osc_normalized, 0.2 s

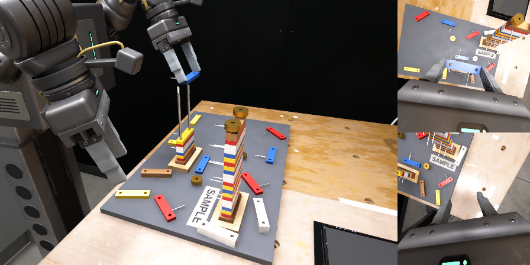R 425 -348 218, 27 13 -95, 44 -90 0, 60. L 460 -46 275, 42 -6 -90, -15 -99 0, 79. Base. Camera 612 -628 436, -19 86 -48, 98 21 -1

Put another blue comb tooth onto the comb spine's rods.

[0.000, 0.000, 0.000, 0.000, 0.000, 0.000, -0.08, -0.055, 0.010, -0.016, 0.000, 0.000, 0.000, -0.23, 0.000, 0.000, 0.000]
